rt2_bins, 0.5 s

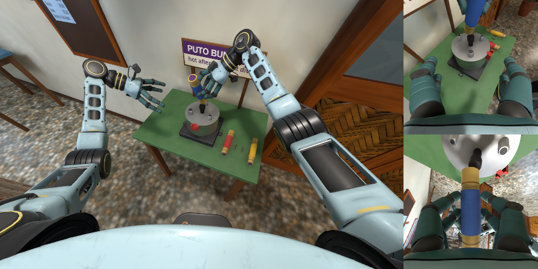R 602 32 271, -3 64 -77, -95 -26 -17, 33, tips 19 -24 132, 19 25 131, -19 25 132, -19 -25 131. L 573 206 252, 17 -82 -55, -98 -20 -1, 112, tips 18 66 131, 19 -66 131, -19 -66 131, -19 66 131. Camera 127 5 628, 57 3 -82, 6 -100 0

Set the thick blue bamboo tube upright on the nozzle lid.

0 126 152 114 171 165 100 181 128 128 128 128 128 128 128 127 128 128 129 128 128 128 128 128 128 128 0 128 128 128 128 128 128 128 128 128 128 128 128
